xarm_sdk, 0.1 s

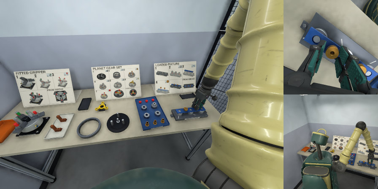R 446 -642 85, -1 1 -100, -5 100 1, 34. Head -24 40. Camera 127 -36 651, 70 -31 -64, -41 -91 0
arm.set_servo_cartesian([445.6, -642.3, 84.9, 179.4, -0.4, -177.2])
arm.set_gripper_position(255)
head.move(-24.1, 40.0)

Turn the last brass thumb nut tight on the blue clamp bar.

arm.set_servo_cartesian([464.9, -638.2, 84.2, 179.7, -0.3, -177.3])
arm.set_gripper_position(250)
